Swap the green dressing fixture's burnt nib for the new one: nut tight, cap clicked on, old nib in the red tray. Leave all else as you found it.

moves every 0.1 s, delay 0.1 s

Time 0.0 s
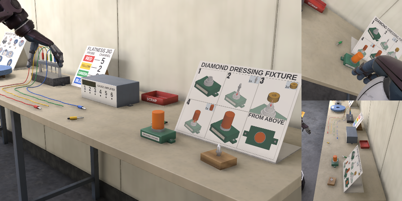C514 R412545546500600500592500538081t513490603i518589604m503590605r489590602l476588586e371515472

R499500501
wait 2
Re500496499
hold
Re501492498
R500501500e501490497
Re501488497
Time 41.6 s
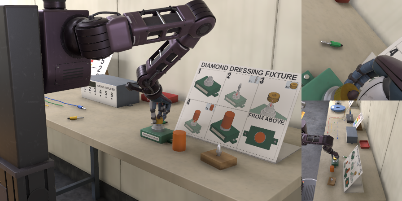C514 R507599567500600499536501593029t513518604i520559606m505560605r492536547l482535542e537509511

R501500499500448501500e507498473
R501500500501464501500
R502499500501483501500t499516495i498489497m500490497
hold
hold
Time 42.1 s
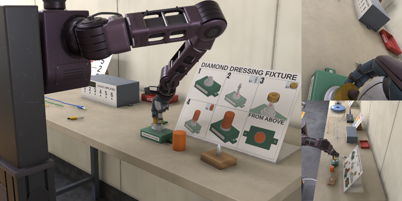C514 R507599566500600500473500596029t513519604i520560606m505561606r492536547l482535542e539508505

hold
Rt499512497i499492498m500493498
Rt500503500i500498500m500498500
Rt500499500i500501500m500501500
Rt500496500i500503500m500503500
Rt500495500i500505500m500505500
Rt499493500i499506499m500506499r500498502l500499501
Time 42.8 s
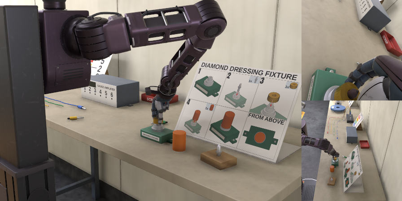C514 R507599566500600500473500596034t513517604i520563606m505563606r492536547l482535542e539508505

Rt500496500m500504499r500498505l500498504
Ri500502499m500501499r500499504l501497504
R498500501500504500500i500500501r500500503l501499505
R497500501500521500500r500500502e507527481
R498500500500539500500i500499500
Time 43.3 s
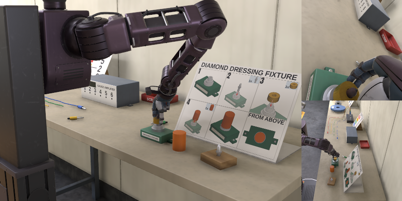C514 R507599567500600500479500598043t513512604i520568605m505567605r492534552l482533547e540511502

R500500498500551500500r500500502l500500502e503563478
R500500499500555499500
R500500499500552499500r500500502e493531522
R497500502500547500500e489497548
R496500502500545500500e480457574
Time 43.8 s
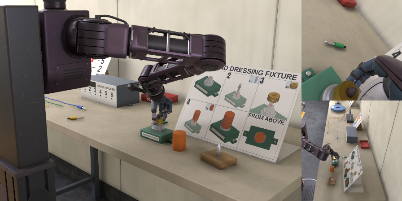C514 R507599566499600500561501579043t513512604i520567605m505567605r492534554l482533550e538529506

R499499501500549499500r500500501
R503497501499553497500e457448575
R502498500499557498500e458465558
R501498500499559498500e465481541
R500499500500559499500e473492528
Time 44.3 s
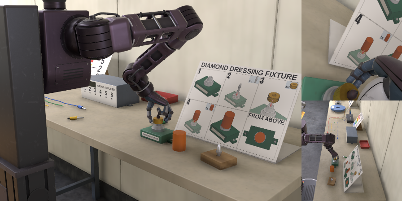C514 R507599566499600500600501501043t513512604i520567605m505567605r492534555l482533550e521509539

R499499500500558499500e481499519
R499499500500559500500e487502513
R498499501499560500500e492503508
R498500501500559500500e497504503
R498500500500558500500e503506498
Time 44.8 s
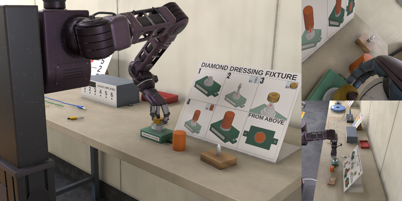C514 R507599567500600500550500413043t513512604i520567605m505567605r492534555l482533550e515510545

R499500499500557500500
R500499499500557500500
R500499500500557500500
R499500500500558500500
R498500500500558500500
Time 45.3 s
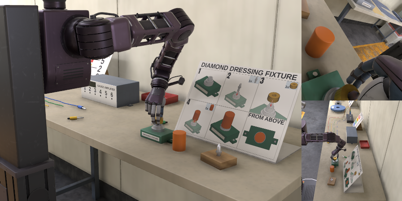C514 R507599567500600500451500413043t513512604i520567605m505567605r492534555l482533550e524515537

R499500499500557500500
R499500499500557500500e529510454
R499499499501558500500e530514445
R499499499501558500500
R499499499501557500500e517499454
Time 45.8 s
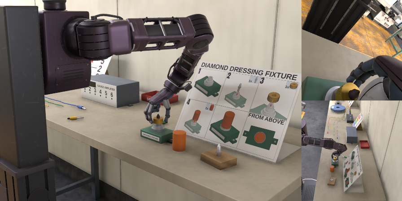C514 R507599567500600499400500498043t513512604i520567605m505567605r492534556l482533550e537518515

R498500500501553500500e512497460
R497499500501544500500e508496469
R497498500501525500500
R497499500501509500500
hold
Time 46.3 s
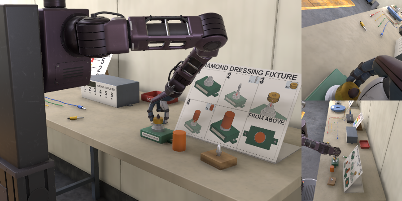C514 R507599566499600499423500564043t513512604i520567605m505567605r492534556l482533550e540515503

hold
R499499500t499502500i500498500m500498500
Rt499505500i500495500m500496500
Rm500496500
Rt500504500i500495500m500496500
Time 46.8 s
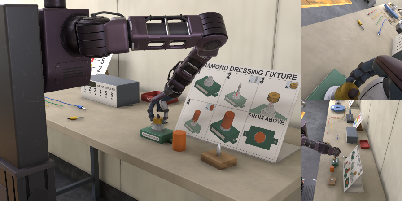C514 R507599566499600500423500564036t512515604i520563605m505564605r492534556l482533550e540515503

Rt500504500i500496500m500496500
Ri500501500m500496500
Rt500503500m500501500
Rt501504500i500497500m500499500
Rt501510498i499493499m500495498r500500498l500500498
Rt501511498m500493498
Rt501512497i499492499m500492498r500500497l501500498
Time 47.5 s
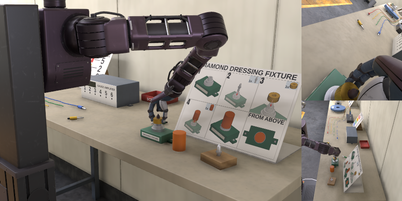C514 R507599567499600500423500564030t513519604i520562605m505562605r492534553l482533548e540515503

Rl501500498
Rt501512497r500500498
Rt501513497r500500498l500500498
R499500500500499500500r500500498l500500498
R499500500500486500500i499492498m500492498r500500498
R499500500500468500500t501514497r500500498l500500498
R499500500500453500500
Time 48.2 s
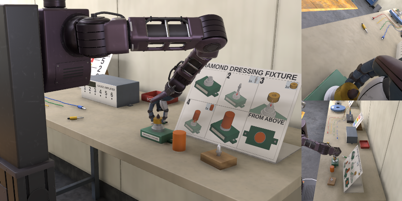C514 R507599567499600500411500546029t513519604i520561605m505561605r492534550l482533545e540519504

R499500500500446500500t501515496i499491498r500501498l500501499
R499500499500443500500t501517495m500491497l500501499
R498500499500441500500e482504545
R498500499500442500500t501516496m500492498r499501499l500501499e477491550
R498499499500442499500e473480550
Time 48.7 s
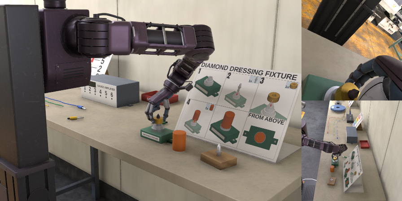C514 R507599567499600500413499450029t512519604i519560605m505560605r492535548l482534543e532523525

R499499499500442499500t502518495e469476546
R499499499500442499500t502516496i500493499m500494498r500501499e468475540
R499499499500442500500t502518496i500492499m500493498e470479533
R499499499500442500500t501514497i500494499m500495499
R500499499500441500500t500513497
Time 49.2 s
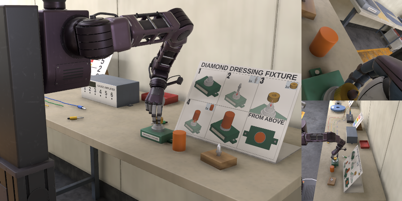C514 R507599567499600500499500400029t513518604i520560605m505560605r492536547l482535543e518512543

R500499499500442499500t500515496e483482512
R500499499500443499500t501517496i499493499m500494498
R500499499500442500500t502519495i499493498m500493498e492483503
R500499499500442500500e500487497
R500500499500443500500m500494498e507491492
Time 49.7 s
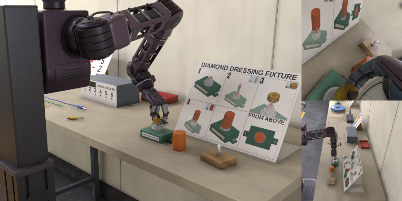C514 R507599567500600500586500449029t513518604i520560605m505559605r492536547l482535543e512504546

R501499499500442500500t501519495
R501500499500443501500e522497479
R500500499500442501500e537509465
R501500499501443501500e542513455
R500500499501443501500e540512448
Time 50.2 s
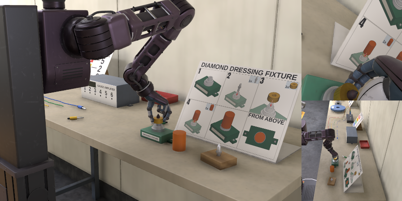C514 R507599567499600499588501547029t514518604i520560605m505559605r492536547l482535543e525505534

R500500499501442501500t499519495e539514438
R500500500501442501500e535514433
R500500499501442501500e526513437
R501500499501445501500e515507453
R501500500500449501500t498517496i499491499e506496476
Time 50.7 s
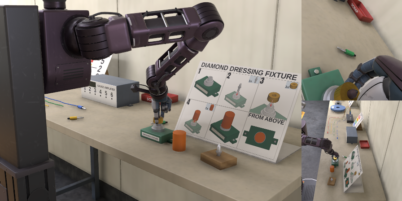C514 R507599566500600499505501600029t514520604i520562605m505561605r492536547l482535543e539510506

R500499501501465501500
R500499501501484501500t498515496i499489498m501491498
hold
Rt499513497i499492498m500493498
Rt499512497i499493499m500494498
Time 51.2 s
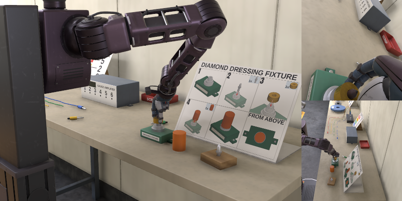C514 R507599566500600500473500596029t512519604i520561605m505561605r492536547l482535543e539507505

Rt499509498i499495499m500496499
Rt500502500i500499500m500499500
R500500500t500499500i500501500m500501500
Rt500496500i500503500m500503500
Rt500493500i500506500m500506500r500500501l500500501
Rt500493500i499506500m500506500r500499503l500500502
Rt500496500i499503500m500503500l501498503
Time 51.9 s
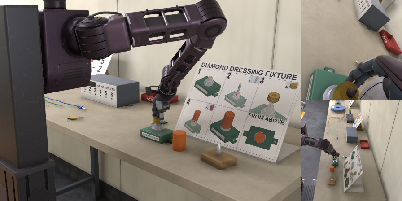C514 R507599566500600500474500596041t512513605i521567606m506567605r492536548l482535543e539507504

Rr500498505l500498504
R498500501500506500500i500499500r500500504l500499502
R497500501500523500500r500500503l500500502e507530480
R498500500500540500500t501500500r500500502
R500500498500552500500r500500502l500500501e503563479
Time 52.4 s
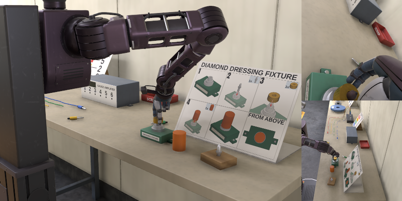C514 R507599567499600499503501600043t512511604i520567606m506567605r492534553l482533547e540517499

R500499499500555499500l500500501
R500500499499553499500r500500501l500500501e493529525
R497500502500547500500l501500501e489487553
R496500502500547500500r500499501l501500501e479456575
R500499501500550498500l500500501
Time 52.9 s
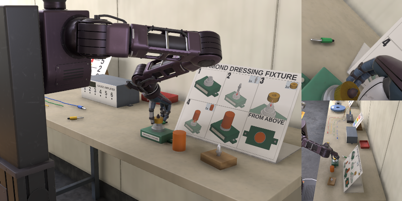C514 R506599566497600500580502560043t513511604i520567606m506567605r492534555l482533549e536523516

R502498500499554497500l500500501e455448575
R502497500499557498500e458466555
R500497500499559499500e466483538
R499499500499559499500e475494526
R499499501499558499500e482500518
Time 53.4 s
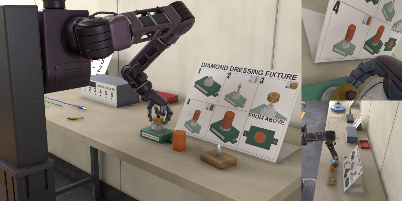C514 R507599566499600500594501466043t513511604i520567606m506567605r492533556l482533550e519508542

R499499501500558499500e488503512
R499499501500558499500e493504507
R499500500500558500500e499506502
R499500500500558500500e505506496
R499500500500558500500
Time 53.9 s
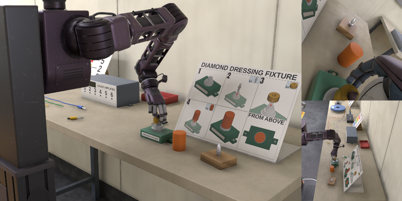C514 R507599567500600500518500402043t513511604i520567606m506567605r492533556l482533550e516510544

R499500500500558500500
R499499499500558500500
R499499499500558500500
R499500499500557500500e526507467
R499500499500557500500
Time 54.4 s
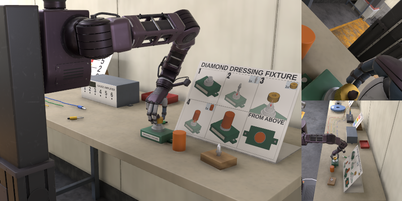C514 R507599567501600499424500435043t513511604i520567606m506567605r492533556l482533550e527515533

R498500499501558500500e529509453
R499499500501558500500e527509448
R499499499501558500500
R498499500501556500500e516498454
R498499500501552500500e511496462
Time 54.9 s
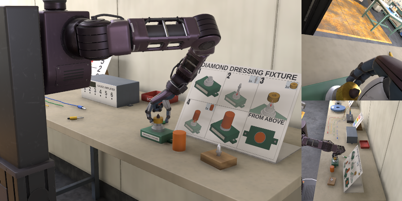C514 R508599566500600499405501532043t513511604i520567606m506567605r492533556l482533550e538516510

R498499500501540500500e507497472
R497498500501522500500
hold
hold
hold
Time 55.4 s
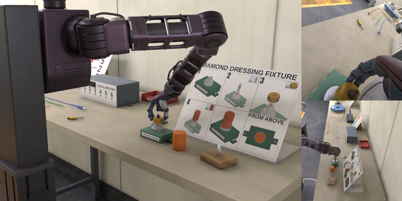C514 R507599567499600499423500564043t513511604i520567606m506567605r492533556l482533550e540515503

Rt500505500i500495500m500495500
hold
Rt500505500i500495500m500495500
R499500500t500504500i500494500m500495500
Rt500504500i500499500m500499500
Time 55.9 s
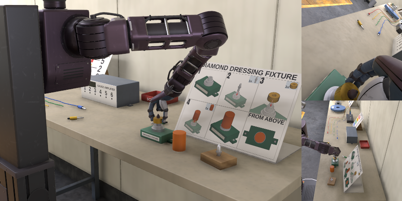C514 R507599567499600500423500564033t513517605i520562606m506562606r492533556l482533550e540515503

Rt500504500
Rt500505499i499496499m500496499r500500499
Rt501511497i499491498m499492497r500500498l500500498
Rt501516496i499488498m499489497r500500497l501500498
hold
Rt501516496i499489498r500500498l501500498
Rr500500498
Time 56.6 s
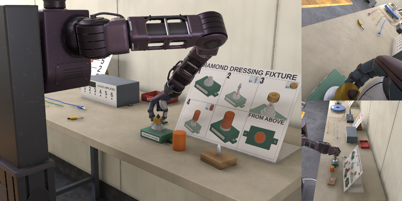C514 R507599567499600500423500564029t513519604i521561606m505561605r492533553l483533547e540515503

R499500500500498500500r500500498l500500498
R499500500500483500500r500500498l500500498
R499499500500464500500
R500499500500451500500r500500498l500500498
R499499500500445500500
R499499500500443500500
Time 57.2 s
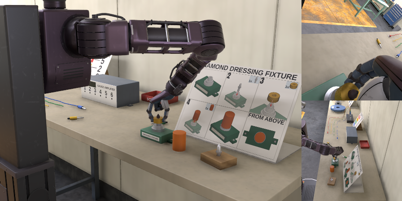C514 R507599567500600500401500516028t513520604i521560606m504561605r492533550l482533544e538523511

R499499500500442500500m501490497r500501499l500501499e481500546
R498499500500441500500
R498499499500441500500
R499498499500442500500
R499498499500442499500m500492497r500501499l500501499e464465545
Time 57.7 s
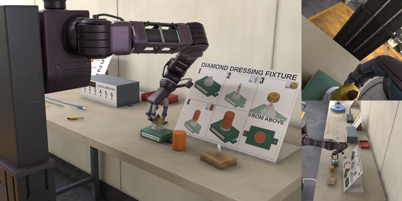C514 R507599567499600500436499423028t513518604i521559605m505560605r492534548l482534543e526518534

R499498499500442499500e467472535
R499498499500442500500
R499498499500442500500
R500498499500442500500i498492498r499501499
R499498499500442500500
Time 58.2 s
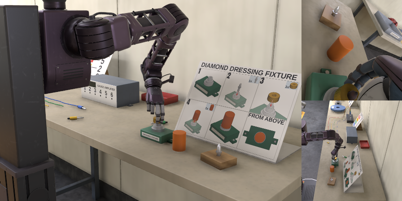C514 R507599567500600500534500406029t513518604i521559605m505559605r492535548l482535542e514508546

R499498499500442500500
R500498499501442500500t500519495m501493498r500501500
R500498499500442500500e506489492
R500498499500442500500e514493486
R500498499501442500500e527502475
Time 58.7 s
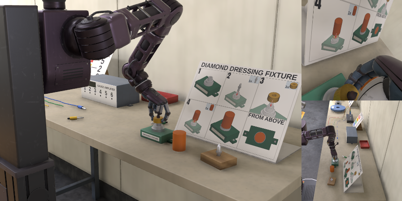C514 R507599567500600499598500481029t514518604i520559605m505559605r491536547l482535542e514501544

R500498499501442501500e540511461
R500498499501442501500t499518495e542511453
R500498499501442501500e540511445
R500498499501442501500e539513435
R500498499501442501500e533515432
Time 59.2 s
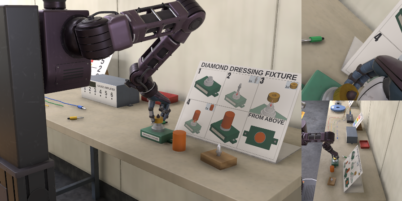C514 R507598567500600499566501575029t514518604i520559605m506559605r492536547l482535542e533507521

R500498498501442501500e523511440
R501498499501445501500e513502457
R500498500501451501500e504494480
R500498501501469501500
R500498501501487501500
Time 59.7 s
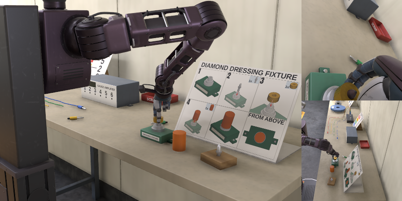C514 R507598566501600499478501598029t513519604i520560606m506561605r492536547l482535542e538507505

hold
hold
R500499500
hold
hold
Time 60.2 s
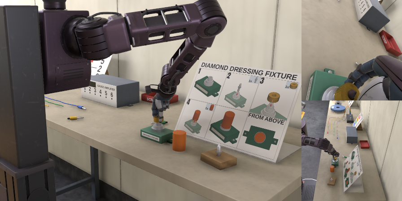C514 R507598566500600500473500596029t513519604i520560606m506561605r492536547l482535542e538506504

R499493500e500496497
R499485500e500490493
R498476501500501500500e498483493
R494471503500502500500e497482493
R480478511500508500500e501505498
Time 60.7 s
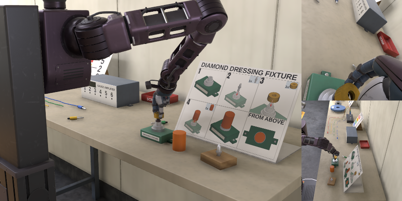C514 R507591567500600500474500597029t512519604i520560606m506561605r492536547l482535542e538501502

R466490519500515500500e504533509
R459500523500519500500e502547523
R458505525500520500500
R458516524500519500500
R461527522501517499500
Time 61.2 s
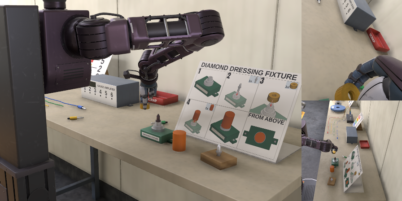C514 R490589577499600499502501600029t512519604i520560606m506561605r492536547l482535542e536519516

R473539515501512499500
R485547508501506500500
R495543502501502500500
R498534499
R500523499
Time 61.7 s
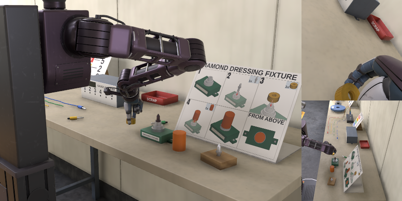C514 R480609583500600500517500599029t512519604i520560606m506561605r492536547l482535542e529539525

R499515499
R499508500
hold
hold
Rt501513497i499492498m500493498
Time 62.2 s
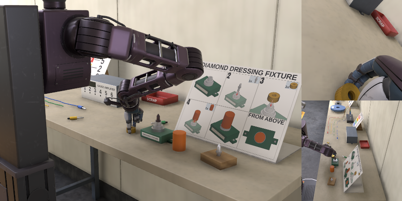C514 R480614582500600500517500599029t512519604i520560605m506561605r492536547l482535542e528542525

Rt501505499i499497499m500497499
Rt500499500i500501500m500501500
Rt500497500i500503500m500503500
Rt500496500i500505500m500505500
Rt500493500i499508500m500507500r500500502l500500502
Rt500495500m500507500r500498505l500499502
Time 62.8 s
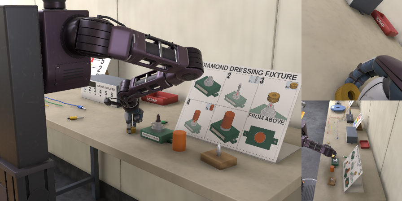C514 R481614582500600500517500599036t512515604i520564605m506564605r492536547l482535542e528542525

Rm500506500r500499503l501498505
Ri500501500r500498505l500499503
Ri500499500r500499504l501498503
Rl500499502
R499493500l501499502
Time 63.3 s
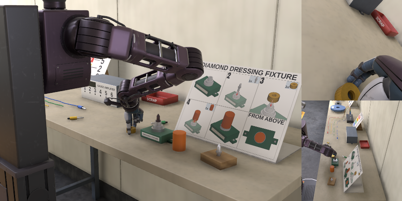C514 R481614582500600500517500599046t512511604i520569605m506570605r492534554l482533547e528542525

R499484500m499500500r500500501
R499472500m500497500r500500501l500500501
R499461500
R501454499500502500500e507464501
R505452496499505500500l500501501
